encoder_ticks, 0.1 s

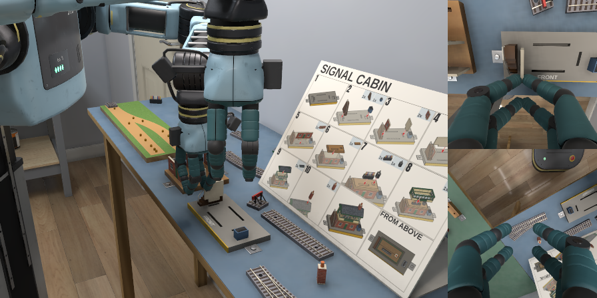R joints 131 67 -122 107 -74 92 126, 442 -322 1092, 0 0 -100, 0 100 0, 27, tips 19 -22 131, 19 22 131, -19 22 131, -19 -22 131. L joints 84 6 -97 97 -96 84 31, 365 -59 926, -1 2 -100, 50 -87 -2, 0, tips 19 7 131, 19 -8 131, -19 -5 131, -19 6 131. Torso joints 733. Base. Camera 454 -816 1310, -4 92 -38, 100 5 -1
3541,2807,661,3267,1211,3094,3485,27,19,-22,131,19,22,131,-19,22,131,-19,-22,131,3004,2121,940,3151,950,3004,2401,0,19,7,131,19,-8,131,-19,-5,131,-19,6,131,733,0,0,2048

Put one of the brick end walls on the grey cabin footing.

3541,2808,660,3267,1210,3094,3484,27,19,-22,130,19,22,131,-19,22,131,-19,-22,131,2998,2126,934,3155,941,2996,2404,0,19,-3,126,19,8,122,-19,9,123,-19,-9,123,733,0,0,2048
